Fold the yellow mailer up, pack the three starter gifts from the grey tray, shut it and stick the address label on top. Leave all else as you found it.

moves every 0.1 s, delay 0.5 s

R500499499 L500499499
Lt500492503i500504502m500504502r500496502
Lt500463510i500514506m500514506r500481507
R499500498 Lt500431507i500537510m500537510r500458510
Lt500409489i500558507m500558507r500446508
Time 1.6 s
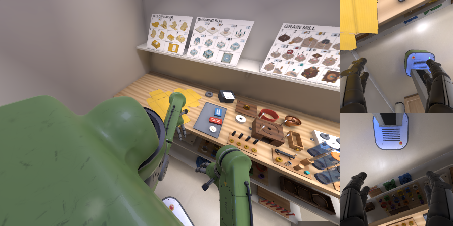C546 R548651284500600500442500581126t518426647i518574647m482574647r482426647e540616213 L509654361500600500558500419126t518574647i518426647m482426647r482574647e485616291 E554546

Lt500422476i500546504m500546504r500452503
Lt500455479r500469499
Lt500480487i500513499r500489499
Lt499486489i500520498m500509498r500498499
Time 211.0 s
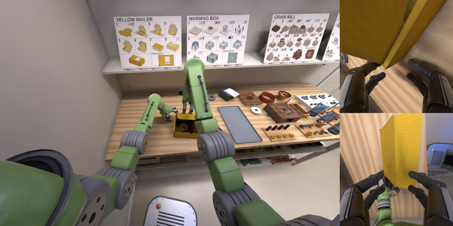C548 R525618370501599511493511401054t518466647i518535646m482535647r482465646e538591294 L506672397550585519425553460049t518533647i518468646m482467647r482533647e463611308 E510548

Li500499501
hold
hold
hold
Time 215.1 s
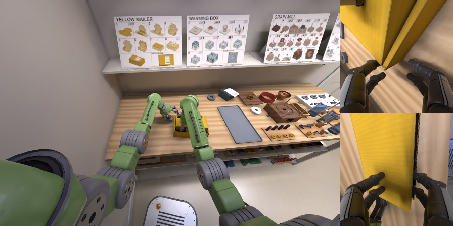C548 R525657366502597523491523403051t518468646i518535646m482535647r482465646e540620280 L506672397550585519425553460050t518533647i518467647m482467647r482533647e463611309 E510548

R500509492484500501500t500501500m500499499r500501500 Li500498501
R500511496488500501500t500504500i500494499m500494499r500507500
R501513497493500501500t500507499i500490498m500490498r500512499
R501512496t500499500i500501500m500499500r500504500 Li500499500
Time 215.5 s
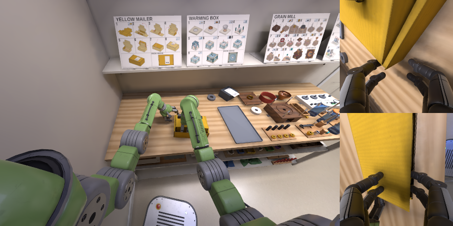C548 R525657363502598520491520402057t518464646i518537647m482538647r482462646e540619279 L506672397550585519425553460048t518533647i518469646m482467647r482533647e463611308 E510548

R500510496m500503501
Rt500494501m500506501r500498501
Rt500494501i500506501m500507501
Rt500495501i500502500r500499502
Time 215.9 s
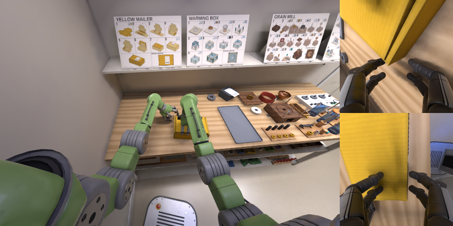C548 R524661359500600501492501400051t518467646i518533646m482534646r482462646e540615284 L506672397550585519425553460049t518533647i518468647m482467647r482533647e463611308 E510548

Rt500495501m500501500r500500502
R503500498498501500500t500503501i500494500m500494500r500504501 L495491502t500494500i500505500m500505500r500495500
R508482497498502499500t500504501i500489500m500488500r500509501 L485472506t500489500i500511500m500511500r500489500
R518466496501506498500r500510500 L478457507500499500500t500496499i500506499m500505499r500495499
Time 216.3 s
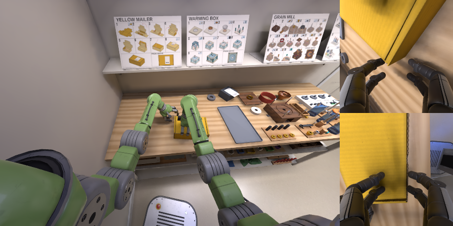C548 R524662359499600501492501400052t518467646i518535646m482532646r482465646e540615285 L506672397550584519425553461049t518533647i518467647m482467647r482533647e463611309 E510548

R531462493506514497500t500506500i500495500m500495500r500505500 L478454502501496500500t500486496i500521494m500521494r500479494
R542470489509521496500t500505499i500494499m500495499r500506499 L485460494504490500500t500496500i500503500m500503500r500497500
R547473489510523496500t500518494i500477492m500477492r500523492 L496466486507482500500t500499501i500500501m500500501
R550475490511523496500t500503499i500496499m500496499r500504499 L503470481510476500500t500491498i500513497m500512497r500488497
